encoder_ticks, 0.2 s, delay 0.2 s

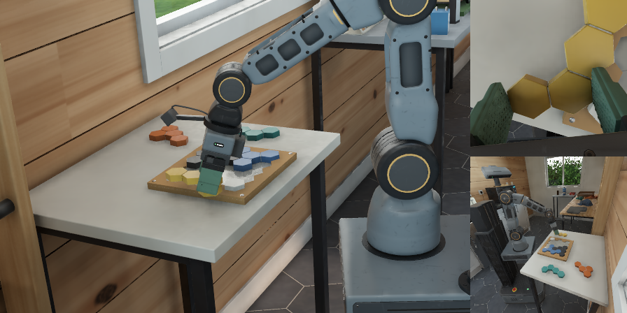R joints -2 -7 128 1 40 -2, 424 17 66, 31 3 -95, 7 -100 -1, 78. Torso joints 331. Camera 221 1364 654, 10 -92 -37, -99 -8 -7
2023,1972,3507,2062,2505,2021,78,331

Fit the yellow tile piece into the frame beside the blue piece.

2034,1954,3514,1903,2550,2488,68,331
